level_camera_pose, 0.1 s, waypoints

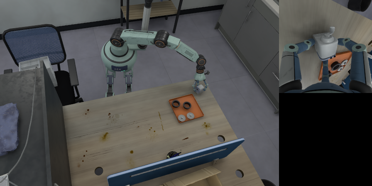R 587 1472 1084, 15 90 -41, -4 -41 -91, 68, tips 0 -41 147, 37 21 147, -37 21 147. Base. Camera 2262, 5 82 57, 100 -6 0
R647868521515590459496459409068t500500500i500500500m500500500 B500500500

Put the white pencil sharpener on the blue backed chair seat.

R647868521515590459495460409059t500504500i497498500m505497500
